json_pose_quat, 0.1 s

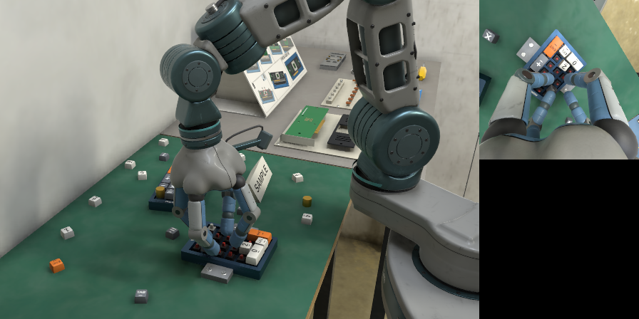R 437 -26 53, -15 6 -99, 35 94 0, 33, tips 0 -26 158, 26 0 157, 0 26 157, -23 0 156. Base. Camera 405 638 530, 0 -89 -46, -100 -1 1
{"arm": {"position": [0.437, -0.026, 0.053], "rotation": [0.080, -0.179, -0.980, -0.016], "gripper": 0.033, "thumb": [0.000, -0.026, 0.158], "index": [0.026, 0.000, 0.157], "middle": [0.000, 0.026, 0.157], "ring": [-0.023, 0.000, 0.156]}, "base": [0.000, 0.000, 0.000]}

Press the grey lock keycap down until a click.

{"arm": {"position": [0.439, -0.027, 0.043], "rotation": [0.083, -0.179, -0.980, -0.015], "ring": [-0.027, 0.000, 0.158]}}
